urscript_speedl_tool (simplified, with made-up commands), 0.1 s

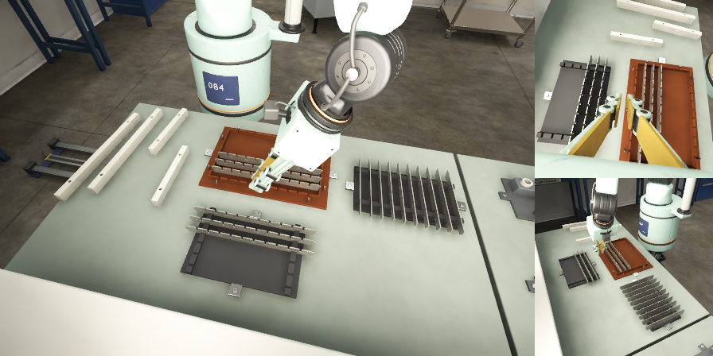R -3 492 370, -41 91 10, 21 -1 98, 13. Camera 581, 2 79 61, 100 -3 0

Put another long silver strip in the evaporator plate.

speedl(in_tool([0.001, -0.219, 0.003, 0.00, 0.00, 0.00]), a=5)
rq_move(236)
